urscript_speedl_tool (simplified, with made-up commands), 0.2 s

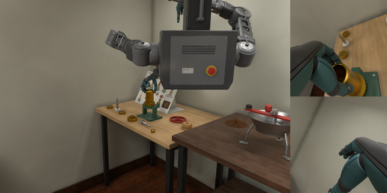R 229 -130 1643, 0 85 52, 20 -51 84, 96, tips 15 -12 123, 21 106 124, 4 106 125, -13 107 122. L 32 372 1585, 0 100 0, 92 0 -40, 50, tips 25 -14 124, 24 -78 125, 6 -80 126, -10 -43 55. Base. Camera 564, 0 25 97, 100 0 0

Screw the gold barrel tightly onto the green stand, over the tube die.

right: speedl(in_tool([0.000, 0.000, 0.000, 0.00, 0.00, 0.00]), a=5)
right: rq_move(0)
right: set_thumb([0.000, 0.000, 0.000])
right: set_index([0.000, 0.000, 0.000])
right: set_middle([0.000, 0.000, 0.000])
right: set_ring([0.000, 0.000, 0.000])
left: speedl(in_tool([0.001, 0.001, -0.002, 0.00, 0.00, 0.00]), a=5)
left: rq_move(95)
left: set_thumb([-0.016, 0.035, 0.000])
left: set_index([-0.002, -0.033, 0.000])
left: set_middle([-0.001, -0.032, 0.001])
left: set_ring([0.000, 0.003, 0.013])
set_base([0.000, 0.000, 0.00])
